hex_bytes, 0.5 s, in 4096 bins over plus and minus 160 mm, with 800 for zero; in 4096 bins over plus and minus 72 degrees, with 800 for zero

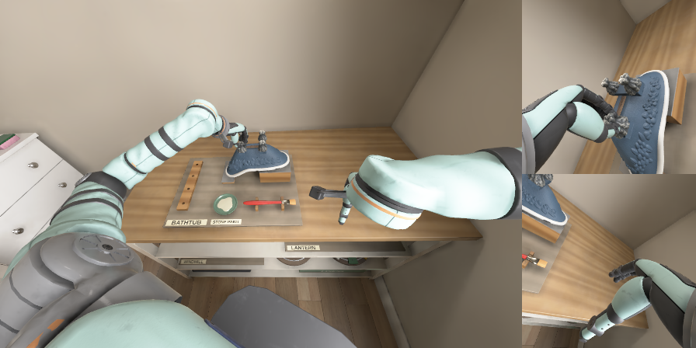R 175 355 217, 0 100 0, 45 0 89, 81, tips 13 -10 103, 18 89 104, 3 90 105. L -94 392 485, 3 99 11, -58 11 -81, 9, tips 12 -31 104, 17 -52 105, 3 -55 106. Base. Head 27 42. Camera 581, -4 75 66, 100 6 0

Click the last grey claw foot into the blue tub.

80B8098028008008000008008008008008008008008008007F57FA807800800800FFF800800800800800800800800800800800800800800
